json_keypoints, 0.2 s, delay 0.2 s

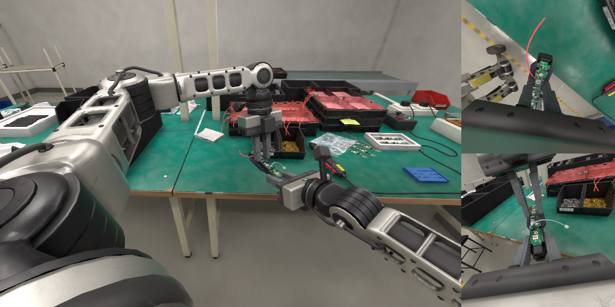R 450 266 860, 26 89 -37, 96 -28 0, 27. L 469 331 887, -6 -23 -97, 96 -28 1, 20. Camera 100 65 1191, 57 61 -56, 73 -68 0
{"right": {"points": [418.4, 158.5, 904.3, 427.0, 272.3, 860.4, 472.1, 259.1, 860.2]}, "left": {"points": [475.9, 358.2, 1004.0, 487.9, 325.4, 887.5, 449.8, 336.5, 887.2]}}

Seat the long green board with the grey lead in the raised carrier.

{"right": {"points": [418.6, 158.9, 904.4, 440.1, 269.0, 860.5, 459.3, 263.4, 860.5]}, "left": {"points": [477.4, 358.7, 1001.8, 479.4, 327.5, 885.6, 460.2, 333.1, 885.5]}}
